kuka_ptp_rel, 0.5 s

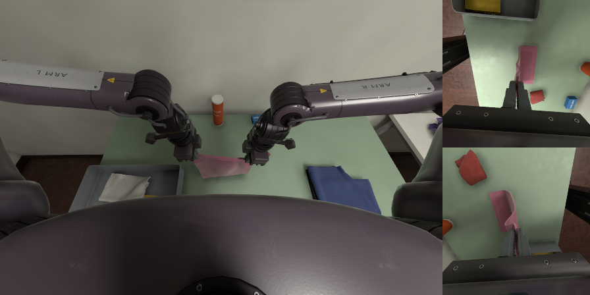R joints 101 43 -112 129 -66 -2 84, 345 -102 325, 0 14 -99, -100 0 0, 6. L joints 106 42 -111 131 -66 3 88, 346 94 355, 0 -15 -99, 100 0 0, 3. Torso joints 931. Base. Head 0 62. Camera 121 0 843, 47 0 -88, 0 -100 0

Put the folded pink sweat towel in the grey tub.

R: PTP_REL {A1 -4.41, A2 -1.46, A3 -2.55, A4 2.96, A5 1.41, A6 -7.31, A7 2.60}
R: GRIP(4.2)
L: PTP_REL {A1 -4.22, A2 -1.49, A3 -2.42, A4 3.90, A5 1.06, A6 -7.56, A7 3.60}
L: GRIP(0.0)
